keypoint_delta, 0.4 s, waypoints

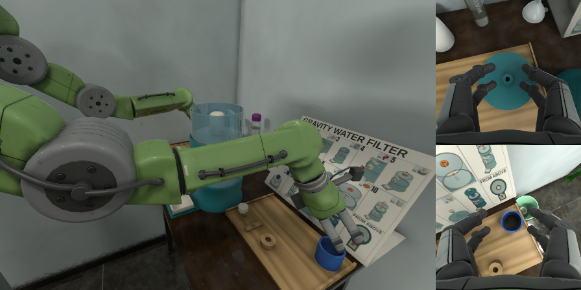R 270 353 330, 54 84 5, 5 3 -100, 71, tips 18 -44 147, 18 43 147, -18 44 146, -18 -43 147. L 7 367 813, 58 81 11, 19 0 -98, 44, tips 18 30 146, 18 -30 146, -18 -30 146, -18 29 147. Base. Camera 471, 0 42 91, 100 -1 0

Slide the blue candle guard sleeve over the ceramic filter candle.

R504511493499501506510495497t500500500i500500500m500500500r500500500 L500500500501500496499500504t500500500i500500500m500500500r500500500 B500500500
